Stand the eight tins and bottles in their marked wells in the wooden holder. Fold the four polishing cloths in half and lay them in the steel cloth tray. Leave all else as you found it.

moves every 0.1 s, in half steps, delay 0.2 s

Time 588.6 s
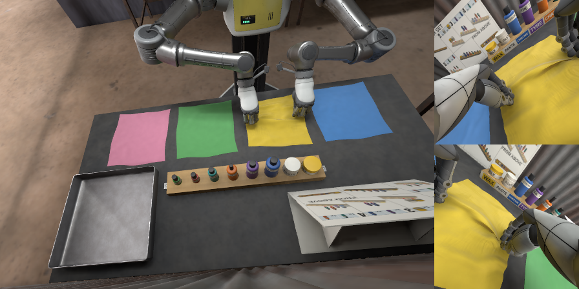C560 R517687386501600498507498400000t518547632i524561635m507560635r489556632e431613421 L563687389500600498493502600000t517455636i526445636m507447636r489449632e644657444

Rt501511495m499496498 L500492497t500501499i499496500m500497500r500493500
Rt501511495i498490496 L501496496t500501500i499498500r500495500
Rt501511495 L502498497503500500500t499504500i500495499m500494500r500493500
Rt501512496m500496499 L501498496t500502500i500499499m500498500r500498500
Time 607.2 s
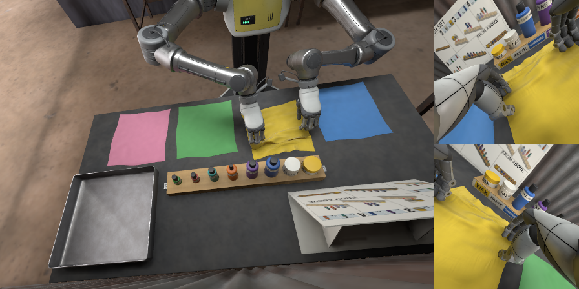C560 R519684364500600501517501401031t515527634i525574635m506575635r488575631e435613419 L564685375500600501483499599030t515472634i525426635m507426635r489425632e639653438

R500510503 L500510503
R500506503 L500504503
R500502503 L500502503
R500502503m501499500
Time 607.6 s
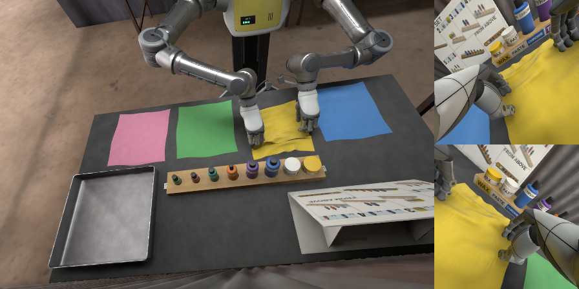C560 R519687364500600501517501402031t515527634i525574635m506575635r488575631e435615419 L564687375500600500483500599030t515472634i525427635m507426635r489425632e638655439

hold
Lm499500500
hold
Rt500502500i500499500m500498500r500498500 Lt500499500i500501500m500501500r500503500
R499502504t500503499m500499500r500496500 L499502504t500498500r500504500
Rt501510498i499496499m500498499r500495500 Lt501492498i500504499m500502499r500505500
R500502507t501516496i499492498m500496499r500496500 L498502506t501485496i499508498m500504499
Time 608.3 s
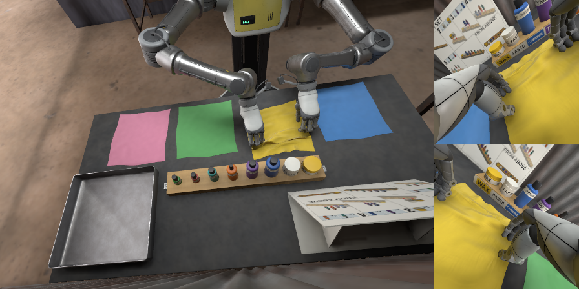C560 R519687364500600500517500402031t515527634i525574635m507574635r488574631e435615419 L564687375500600500483500599030t515472634i525426635m506426635r489426632e639655439

Rt501515496i499491498m499495499 L499502509t501485496i499510498m500505499r500503500
R499500509t500510497m499495499r500498500 Lt500490497i499509498
R499500509t499502500i500498500r500498500 L500500507t499495499i500506499m500503500r500502500
R497500508t498488504i501506502m500501501 L500500507t499497499i500504499m500504499r500502500
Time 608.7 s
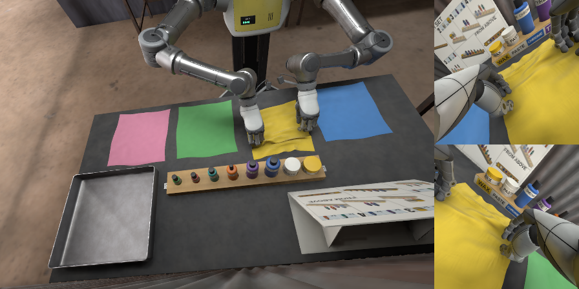C560 R519688364500600500517500402012t517541631i524566634m507572634r489569631e434615419 L564688375500600500483500599013t517459631i524432634m507429634r489431632e639656439

R498498506t498491504i501502502m501499501r500496500 L500500507t499497500r500502500
R500498507t499496503m501495501r500495500 L498500506t499497500i500503500m500504500r500503500
R500500507i500498501m500496501r500495500 L498498506t499497500
R500502507t501504500i500496500m500495500r500495500 L498498506t499497499i500503499m500503500r500503500
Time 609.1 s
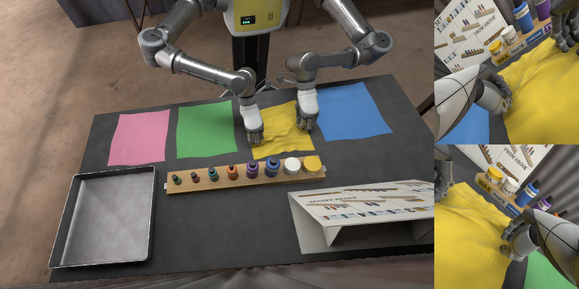C560 R518688365500600500517500402016t516537633i525567635m506571635r489567631e434615419 L564688376500600500483500599003t518454630i524437633m507433633r489434632e639656439

R500502507t501505500i500495500m500499500r500495500 L500500507t499497499i499504499m500504499r500503500
Ri500495500r500494500 Lt499497499
Rt501504500i500495500r500494500 Lt499497500
Rt501504500i500495500r500494500 L499498502t499496499i500504499m500502500r500501500
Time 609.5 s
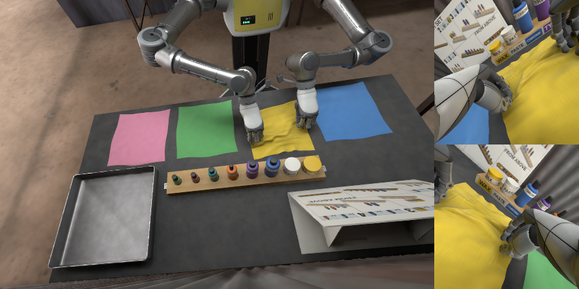C560 R518687366500600500518500402011t517540634i525563635m507569636r489560632e434614419 L564688377500600500483500599000t519452630i524440633m507436634r489437632e639656440

R499502504t501504500i500494500r500495500 Lt499496499m500502500r500502500
Rt501504500i500494500 Lt499496498i500505499m500502500
Rt501504500i500494499 Lt499495499m500502500r500502500
Rt501505500 Lt499495499
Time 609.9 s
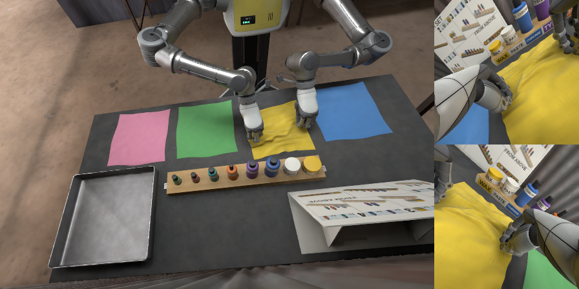C560 R518687366500600500518500402003t517544634i525558636m507570636r489553632e434614419 L564688377500600500483500599000t519451630i524440633m507438633r489439632e639656439

Rt501506498i498495498m500496499r500503499 Lt499495498i499505498m500502500r500501500
Rt501513495i497491497m499494498 Lt500494498i499506498r500502500
Rt502519492i496487495m499493497r500502500 Lt500494498m500502500
Rt502519493 Lt500494498
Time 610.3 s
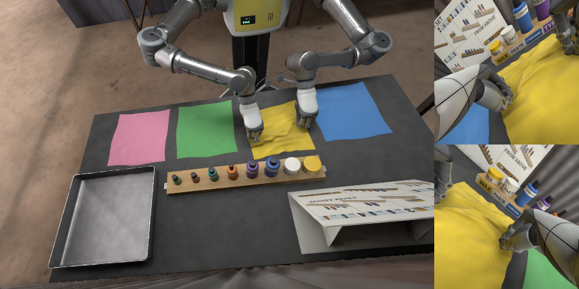C560 R518687367500600500518500402000t518546635i526555636m507569636r489552631e434614420 L564688377500600500483500599000t519451631i524440634m507440633r489441632e639656439

Rt502518493 Lt500494498i499507498
Rt502518493m500499500 Lt500493498m500501500r500501500
Rt502516494i497489496 Lt500494498
R500500500t500508496i498495497m500500501r500503500 L499498502t499499500i500503499m500499501r500498500
R500498500t500499499i499501500m500498502r500505500 Lt498508502i500498500m500496501r500494500
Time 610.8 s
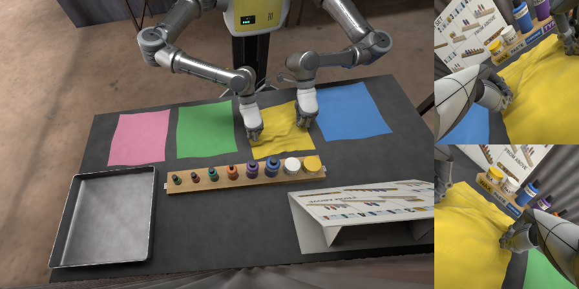C560 R518687367500600501518501402000t518547635i525555636m506562633r489554632e433614420 L564688377500600500483500599000t519451632i524441634m507442634r489443632e639656439

R500496500t499491500i499504499m500501502r500509500 L499494502t498512503i500495501m500494501r500492500
R499492502t499495500i500507501m500498501r500504500 L500492503m500495501r500495500
R499492502t499494500i501509500m500502500r500504500 L500492503t498509501i500494501m500494501r500494500
R502492501t500499500i500504500m501500500r500501500 L502492501t499503500i500498500m500498500r500498500
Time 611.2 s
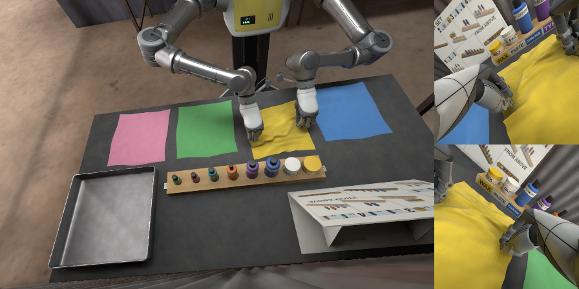C560 R518687366500600501517501402000t517542634i524556636m506561635r489561631e434614420 L564687377500600501483499599006t517459634i524438635m507437635r489437632e639656439

R502494501t499496500i500504499m500504500r500504500 L500492500t499505500i500496500m500496500r500495500
R500494500t500498500i500501499m500502500r500502500 L500494500t500501500i500499500m500499500r500499500
Rt499495500i500505500m500505500r500505500 L500496500t499504500i500496500m500496500r500496500
R500496500t500498500i500502500m500502500r500502500 L500496500500498500500t500502500i500498500m500498500r500499500
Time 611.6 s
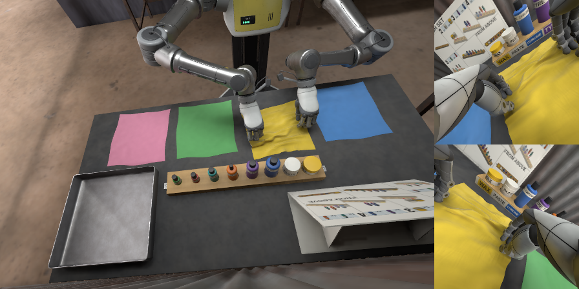C560 R518686366500600501517501402009t516538634i525563635m506563635r488564631e434614420 L564686377500600501483499599017t516466634i524433635m507433635r489432632e639655439

R500496500t499496500i500505500m500505500r500504500 L500494500t499505500i500495500m500495500r500495500
R500496500t500498500i500502500m500502500r500502500 L500494500t500502500i500499500m500499500r500499500
R500496500t499495500i500505500m500505500r500505500 L501496498t499504500i500496500m500496500r500496500
R500494500t500498500i500502500m500502500r500502500 L501496498t500501500i500498500m500499500r500499500e501494498
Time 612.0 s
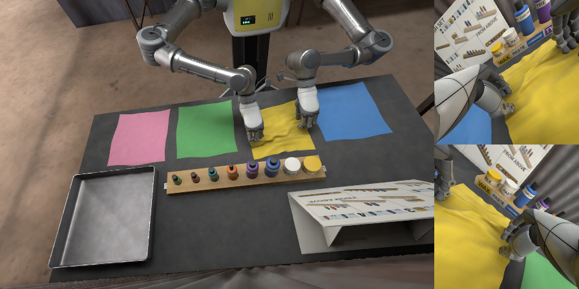C560 R518686366500600501517501402017t516534634i525567635m506568635r488568631e434613420 L564685377500600501483499598025t515470634i524429635m507429635r489428632e638655439

R500494500t499495500i500505500m500505500r500505500 Lt499505500i500495500m500495500r500495500e501492498
R500496500500502500500t500498500i500502500m500502500r500502500 L502496501t500502500i500499500m500499500r500499500
R500496500t499495500i500504500m500505500r500505500 L500496500t499504500i500496500m500496500r500496500
Rt500498500i500501500m500502500r500502500 L500494500t500501500i500499500m500499500r500499500
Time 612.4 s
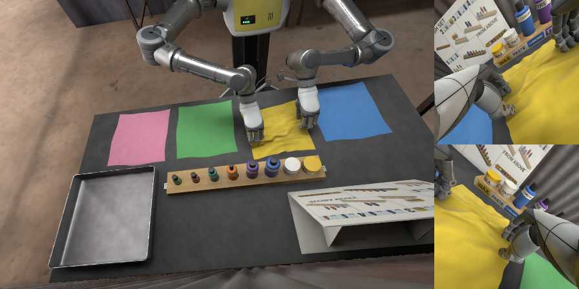C560 R518685365500600501517501401026t515530634i525572635m506572635r488572631e434613420 L564685376500600501483499598032t515473634i525425635m507425635r489425632e639654438

R500496500t499495500i500505500m500504500r500504500 L500494500t499504500i500496500m500495500r500495500
R500496500t500498500i500502500m500501500r500501500 L500494500t500501500i500499500m500499500r500499500
R502494501t499495500i500505500m500504500r500504500 L500496500t499504500i500496500m500496500r500496500
R500494500t500498500i500501500m500502500r500502500 L500496500t500502500i500499500m500499500r500499500
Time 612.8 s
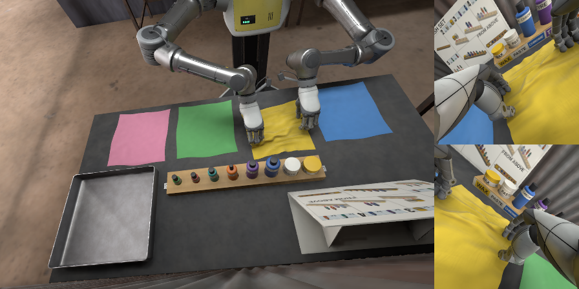C560 R518684365500600501517501401032t515527634i525575635m506575635r488576631e434613419 L564684376500600501483499598036t514475634i525423635m507423635r489422632e639653438

R500496500t499496500i500504500m500505500r500505500 L500494500t499505500i500496500m500496500r500496500
R500496500t500499500i500501500m500502500r500502500 L501494498t500501500i500499500m500499500r500499500
R500496500t499496500i500505500m500504500r500504500 Lt499504500i500496500m500496500r500496500
R500496500t500498500i500502500m500501500r500501500 L500496500t500501500i500499500m500499500r500499500
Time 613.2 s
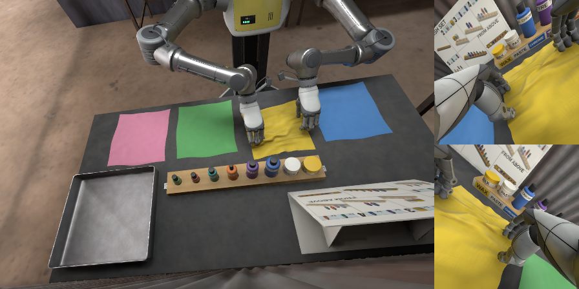C560 R518684364500600501517501401041t514522634i525579635m506580635r488580632e434612419 L564683375500600501483499598045t514480634i525419636m507419635r489418632e638653438

Rt499495500i500505500m500504500r500504500 L500496500t499504500i500496500m500496500r500496500
R500500500t499493500i500506500m500507500r500507500 L500500500t499507500i500493500m500493500r500493500
R500508500t498490500i500509500m500510500r500510500 L502508501t498510500i500490500m500490500r500490500
R502514501t498489500i500511500m500511500r500511500 L500514503t498511499i500489500m500489500r500489499
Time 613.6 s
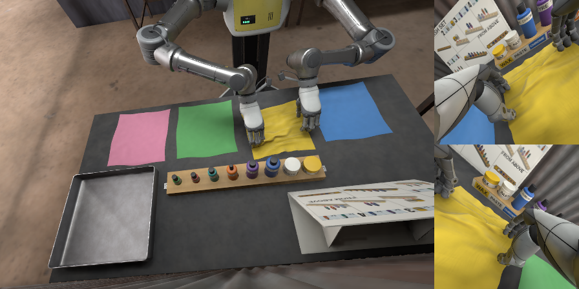C560 R519683364500600501517501401049t513518634i525584635m506583635r488584632e434612419 L564683375500600501483499598051t513483634i525416636m507416635r489415632e638652438

R500516503t499491499i500509500m500508500r500508500 L499516502
R500514503m500505500 L499514502
R500510503t500498500 L500510503r500499500
R499508502 L500508503
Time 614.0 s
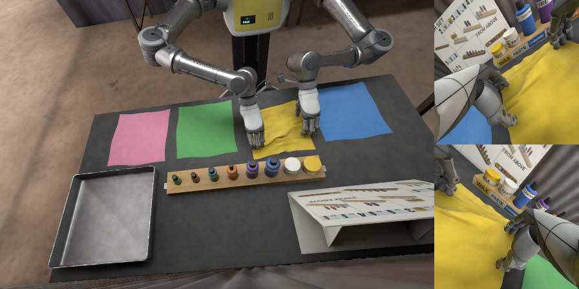C560 R519687364500600501516501401073t511506634i525595635m507595635r488596632e435614419 L564686374500600501483499598074t511494634i525404636m507404635r489403631e638654438

R499510502502500501500
Ri501502500 L499504502
Rm500502501 Lm499500500
hold
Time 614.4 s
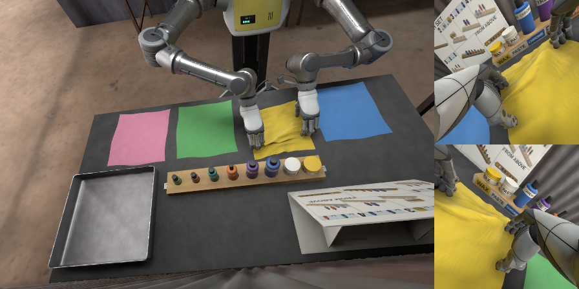C560 R519687364500600500516500401074t511505634i525595635m507596635r488597632e435615419 L564687375500600500483500598076t511495633i525404636m507403635r489403631e638655439

Ri501503500
hold
Rt500502500i500499500m500499501r500498500 Lt500497501i500502500m500503501r500502500
R500508503i500498500r500496500 L500502503t500493500m500502500r500505500
R499508504t500515499i500492500m500495500r500494500 Lt501483500i500507500m500505500r500505500
R500506507t502529497i499483499m500491500r500494500 L501502506t502472497i499514500m500509500r500504500
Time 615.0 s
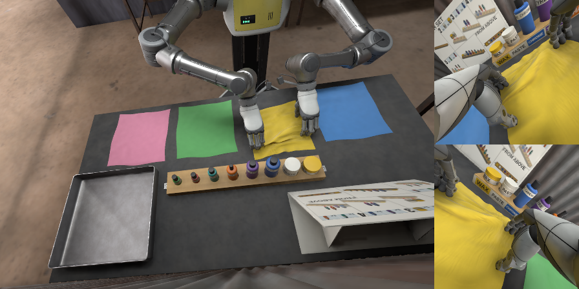C560 R519687364500600500516500401073t511506634i525595635m507595635r488596632e435615419 L564687375500600500483500598074t511494634i525404636m506403635r489404631e638655439

R499506509t503542491i499475497m500486498r500495500 L500502507t503462492i499523498m500515499r500504500
R499506509t503534491i499477496m499483498r500493500 L500502507t502470492i499521497m500516498r500507500
Rt500514496i500486498m499482499r500491500 L499502509t497517503i501500500m500506501
R499504509503500500500t497495502i500497500r500490500 L499502509t495530506i501489501m500497501r500502500
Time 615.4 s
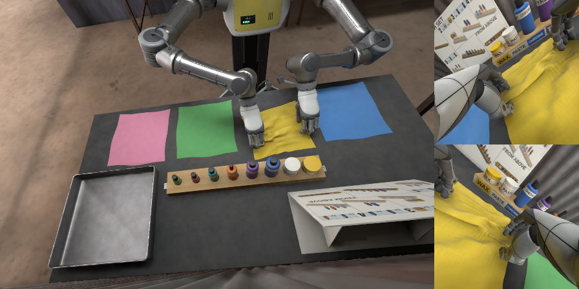C560 R519688364500600500516500401026t517540630i524575634m507589634r488589632e435615419 L564688375500600500483500598027t517460630i524419635m507414634r489410631e638655439

R498504510t496490505i500502502r500493500 Lt496522505i501491502m500500502r500504500
Rt496486505i500507502m500499501r500499500 L499502504t499508500i501492501m500499501r500501500
R498504506t497485504i501509502r500501500 L499502504t500502500i501498501m500503501r500503500
R499504509t497483503i501512502m501505502r500504500 L498504506t500501500
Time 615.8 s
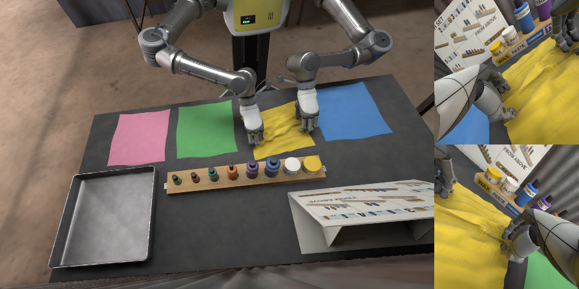C560 R518688365500600500517500401017t517539631i524568634m506577634r488578632e434615419 L564687376500600500483500598047t514480634i525417635m507416635r489416631e639656439

Rt498490502i501507502m501500502r500499500 L498504506t501497500i500503500m500504500r500503500
R500506507t499491501i501507501m501501501r501500500 L498504506m500502499r500505500
R500506507t500499500i501501500m500498500r500497500 L498504506t501483497i499511498m500507498r500505500
Rm500497500 L498504506t503470492i498518496m500511497r500504500
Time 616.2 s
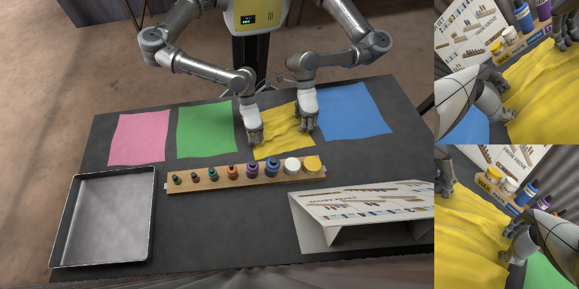C560 R518687366500600500516500401037t514525634i525576635m507580635r488580632e434614419 L564687377500600500482500598048t514480634i525416636m507415636r489418631e639656439

R500506507t500503500i500499500m500499500r500497500 L498504506t504462487i498525494m500513497r500503500
Rt501509499i499496500m500498500r500495500 Lt502475490i499520495m500511498r500505500
Rt501515497i499492499m500496499 L499498504t499493498i500508498r500507500
Rt501516496i499490498m500494499 Lt497504503i500503500m500503501r500507500
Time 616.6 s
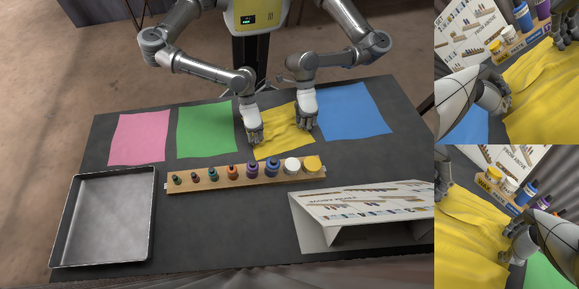C560 R518687366500600500516500401038t514525634i525577635m506581635r489577632e434614419 L564688377500600500483500598002t519449626i524435632m507427633r489424631e639656439

R498506506t500508498i499492498r500498500 Lt497509505i500501501r500506500
R498506506t499501500i500493499m500497500r500498500 Lt497509505r500505500
Rt498497501r500498500 Lt498506503m500501501r500504500
Rt498495502i500497500r500498500 Lt498504502r500503500
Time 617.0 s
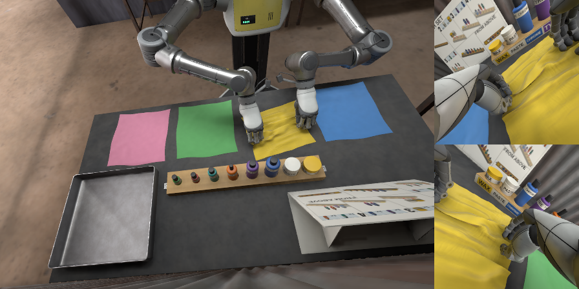C560 R518688366500600500516500401019t517540631i524573635m506576634r489573632e434614419 L564688378500600501483499598004t518454630i524435633m507432633r489432631e639656440

Rt498495502m500500501 Lt499504501i500499501r500502500
Rm500500501r500499500 Lt499503501
Rt499495501i500498500r500501500 Lt499504501i500497501m500499501r500498500
R499504504t498493501i500499500m500499500r500502500 Lt499505501r500497500
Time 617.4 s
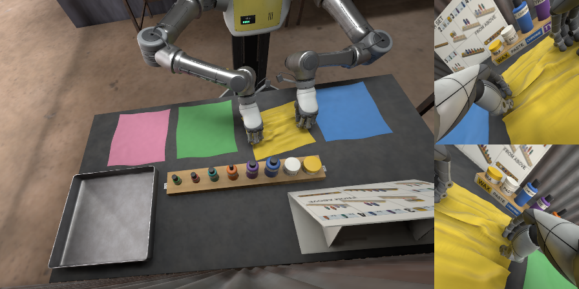C560 R518688366500600500516500401021t517537632i525573635m506575635r489570632e433614420 L564688378500600500483500598010t517460632i524435634m507432634r489436631e639656439

R499502504t498487502i500506501m500502501r500507500 L499498502t498510501i501493501m500495501r500492500
R499500504t499492501i500503500m500498500r500504500 L500494500t499505501i501496501m500499501r500496500
R499496504t499492501i500506501m500502501r500505500 L502492501t499506501i501493501m500495501r500494500
R498492503t500498500i501503500m500499500r500501500 L500490503t500502500i500498500m500498500r500498500
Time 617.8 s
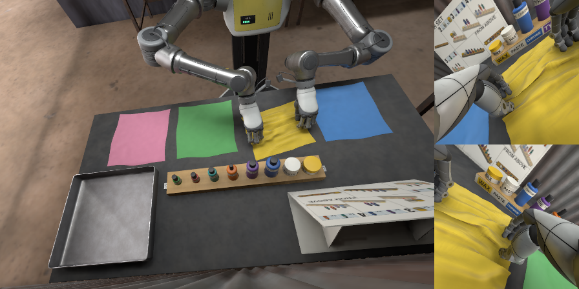C560 R518687367500600501516501401031t515528634i524574635m506577635r489575632e434614419 L564687378500600501483499598021t516467634i525431635m507430635r489430631e639656439

R499486502t499496500i500504500m500503500r500504500 L500484503499502502500t499505500i500496500m500495500r500495500
R500482503498502499500t500500499i500500499m500501500r500501500 L499480502497502500500t500501500i500501500m500500499r500500501
R500480503497504500500t499497500i500503500m500504500r500503500 L500480503498502499500t499503500i500497500m500497500r500497500
R499478502t500499500i500501500m500501500r500501500 L500480503498504499500t500501500i500499500m500499500r500499500
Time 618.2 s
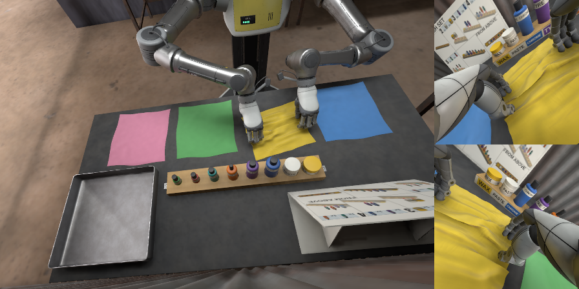C560 R518686367500600501516501401038t514524634i525578635m506578635r489578632e433613420 L564685378499600500483500599030t515472634i525427635m507426635r489426631e639655439

R500478503497502500500t499495501i500504501m500504500r500504500 L500478503497504500500t499504500i500495500m500496500r500495500
R500478503t500499500i500501500m500501500r500501500 L499478502497504500500t500501500i500499500m500499500r500499500e503484495
R500478503498504499500t499496500i500504500m500504500r500504500 L499478502t499504500i500496500m500497500r500497500
R499480502498504499500t499494500i500506500m500506500r500506500 L500480503498502499500t499506500i500494500m500494500r500494500
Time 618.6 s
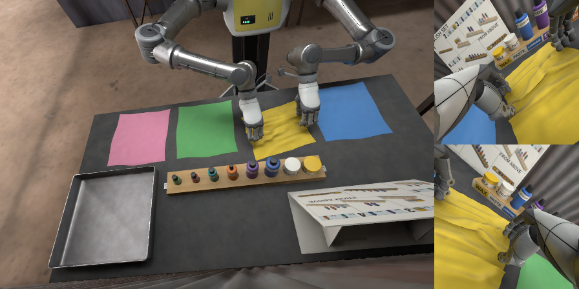C560 R518681367500600499514499401044t514521634i525581636m506581635r488581632e433611420 L564681378500600498486502599035t514474634i525424635m507424635r489423632e640653439

R500484503t499493500i500507500m500507500r500507500 L500482503497502500500t498509500i500491500m500491500r500491500
R500488503t499495500 L500488503497502500500t498510500i500491500m500490500r500490500
R500492503 L502494501
hold
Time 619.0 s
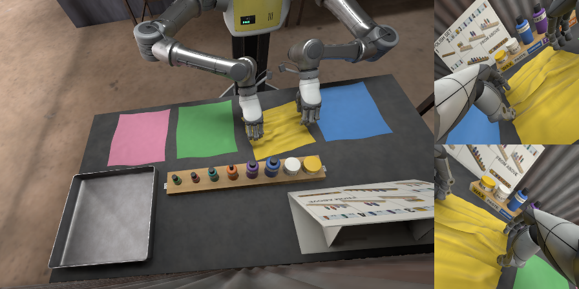C560 R518678367501600498512498401055t513516634i525586636m506587636r488587632e433609420 L564677378500600497487503599046t514480634i525418635m507418635r489417632e640650438

L499498502
Li500499500
hold
B493500501
B479500502
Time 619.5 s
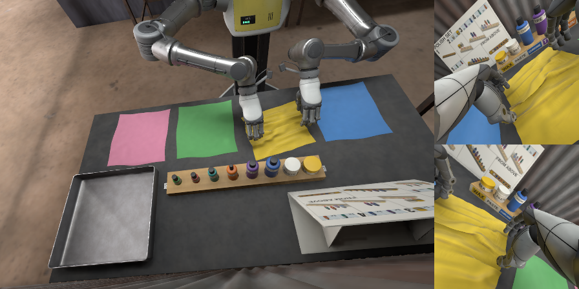C560 R518677367500600498512498401059t512513634i525588635m506589635r488589632e433609420 L564677378500600497488503599059t512487634i525412635m507411635r489411632e641650438

R500494507497500500500 B466500502
B464500502
B472500502
hold
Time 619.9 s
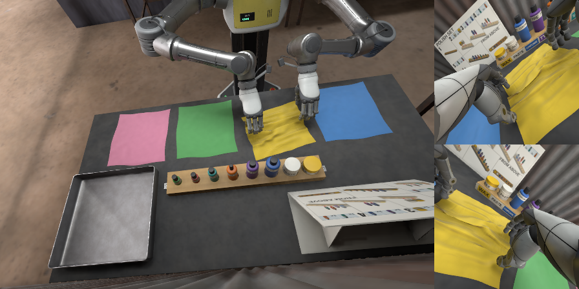C560 R518677377500600498513498401059t512513634i525588635m506589635r488589632e433608428 L564677388500600497487503599060t512487634i525411635m507411635r489411632e641650447

L500510486503500500500
hold
hold
hold
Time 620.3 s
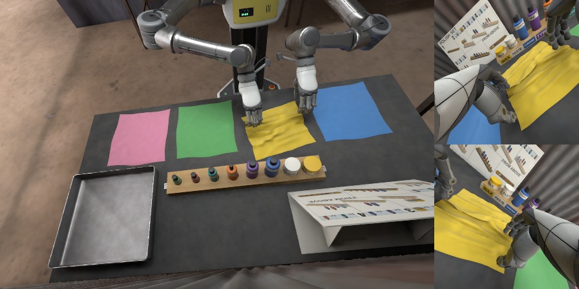C560 R518677382500600497513497401059t512513634i525588635m506589635r488589632e433609434 L564677393500600497487503599060t512487634i525411635m507411635r489411632e640650454

hold
L500498503
hold
hold
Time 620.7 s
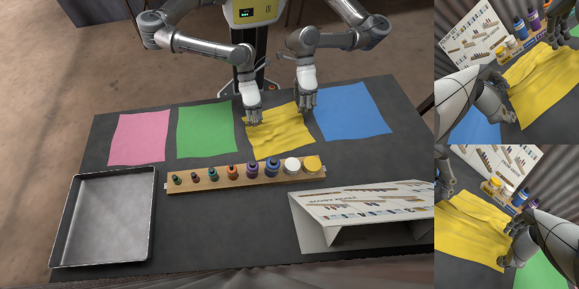C560 R518677382500600497513497401059t512513634i525588635m506589635r488589632e433608434 L564676393500600497487503599060t512487634i525411635m507411635r489411632e640650454

hold
R496500502498502499500 L498500503498502499500
R493506500496504499500 L495506504497502500500
R490512498494506501500 L492514504496504499500
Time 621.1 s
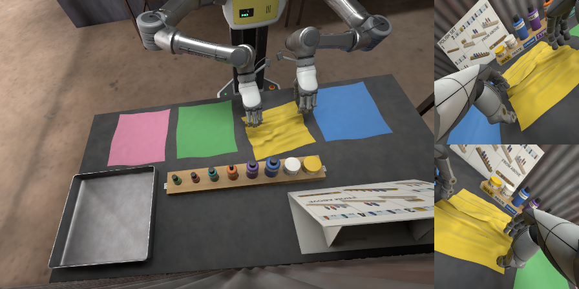C560 R518677382500600497513497401059t512513634i525588635m506589635r488589632e433609434 L564677393500600497487503599060t512487634i525411635m507411635r489411632e640650454

R488516496493506500500 L489518505494508498500
R488518496494506498500 L489520505493508500500
R488518496496506499500 L491520506494504501500
R493516500 L495518504497502500500
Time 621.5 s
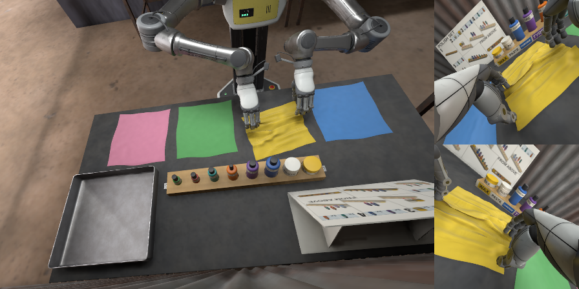C560 R516680380501600493509493401059t512513634i525588635m506589635r488589632e432610435 L562680393501600493492507599060t512487634i525411635m507411635r489411632e640652455

R497516500 L499516502498502499500
R499514502 L500514503
R500514503 L500512503
R500512503 L499510502
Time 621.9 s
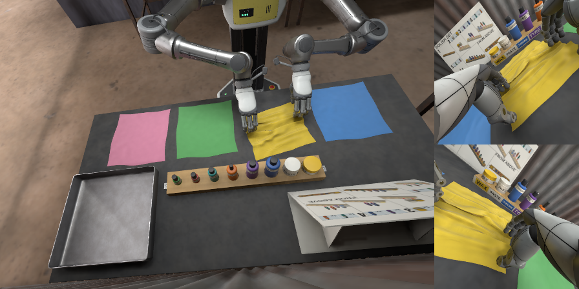C560 R515684380501600492507492401059t512513634i525588635m506589635r488589632e432612435 L561684393501600491493509599060t512487634i525411635m507411635r489411632e640655456

R500510503 L499510502
R499504504 L499506504
R500502507 L501502506
R501502513 L501502508
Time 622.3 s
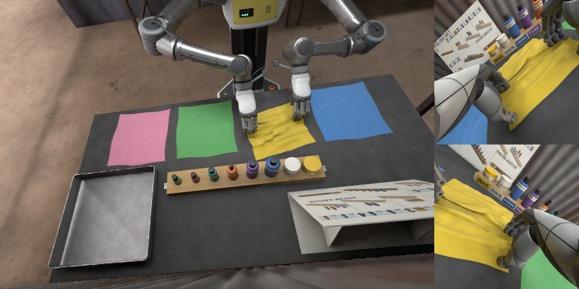C560 R515687380500600492507492401059t512514634i525588635m506589635r488589632e432614434 L561687393501600491493509599060t512487634i525411635m507411635r489411632e640657457

R501502520t500498500 L501502513
R500502524t499496500 L501502516
R500500524t499494500 L501502516t499504500
R500500524t499492500 L501502516i500502500
